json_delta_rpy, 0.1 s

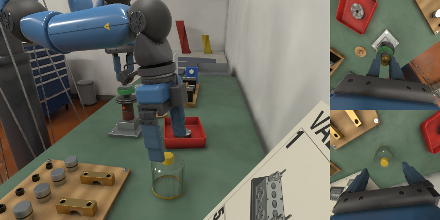R 604 -361 119, 14 -4 -99, 26 96 0, 94. L 420 -109 186, 0 0 -100, -83 -56 0, 27. Camera 672 -726 340, -19 91 -38, 98 19 -2

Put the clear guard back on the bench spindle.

{"right": {"position": {"x": -0.5, "y": 0.3, "z": -14.4}}, "left": {"position": {"x": -0.5, "y": 0.3, "z": -3.5}, "grip": 0.17}}
